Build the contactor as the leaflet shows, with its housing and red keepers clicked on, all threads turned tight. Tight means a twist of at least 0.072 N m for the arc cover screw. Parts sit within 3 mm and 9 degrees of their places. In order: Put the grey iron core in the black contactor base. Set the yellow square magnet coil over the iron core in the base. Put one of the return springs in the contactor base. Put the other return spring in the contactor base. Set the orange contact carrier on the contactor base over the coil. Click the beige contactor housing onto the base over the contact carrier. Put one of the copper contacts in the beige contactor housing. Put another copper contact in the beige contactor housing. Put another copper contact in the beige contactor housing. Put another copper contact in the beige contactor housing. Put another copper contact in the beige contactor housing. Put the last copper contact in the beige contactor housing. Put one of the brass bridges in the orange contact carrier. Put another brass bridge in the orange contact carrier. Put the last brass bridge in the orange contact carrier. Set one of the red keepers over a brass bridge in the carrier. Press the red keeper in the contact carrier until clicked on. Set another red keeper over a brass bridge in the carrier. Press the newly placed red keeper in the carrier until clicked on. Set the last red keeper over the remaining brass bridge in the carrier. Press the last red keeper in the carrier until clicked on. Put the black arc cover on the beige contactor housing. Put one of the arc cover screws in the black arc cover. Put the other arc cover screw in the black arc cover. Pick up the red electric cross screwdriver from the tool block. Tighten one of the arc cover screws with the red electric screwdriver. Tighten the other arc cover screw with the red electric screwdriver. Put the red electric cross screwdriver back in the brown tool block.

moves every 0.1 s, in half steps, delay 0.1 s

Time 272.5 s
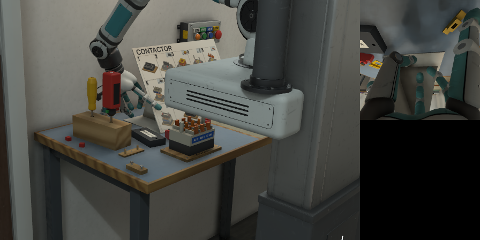C518 R466623657536590525521466592034t500475646i611464631m515520647r485520647l387463629e495503579

hold
hold
R482472500498496500500
R462446498496492498500
R441424496496488498500
R435414492492484499500
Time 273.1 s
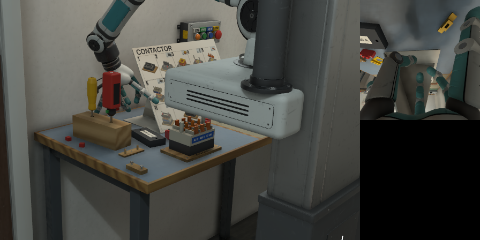C518 R462617656536590525518467593034t500475646i612464630m515520647r485520647l387463629e494501578

R432410480484470498500
R439416468476454496500
R450430457474444497500
R461442454472438497500
R465448453472436499500
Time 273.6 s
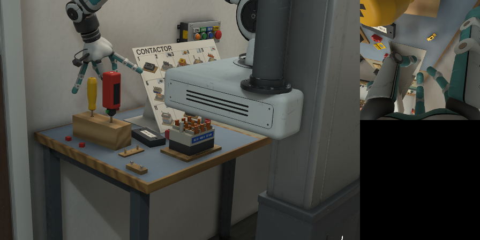C518 R445595650531593521485483597034t500475646i612464630m515520647r485520647l387463629e491493571

R468450459474436499500
R477454472474436499500
R489458487476434500500
R503462510476434502500
R515472527478434504500
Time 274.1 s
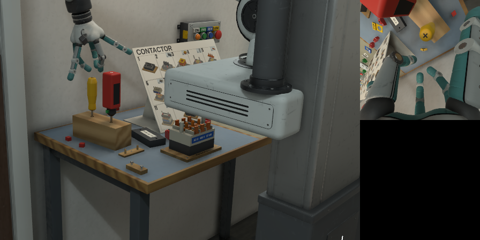C518 R437583641521597514431505572034t500475646i612464630m515520647r485520647l387463629e492484567

R524500540480434504500
R528532543482434504500
R526570542484442506500
R524594538488452505500
R521608534490460505500
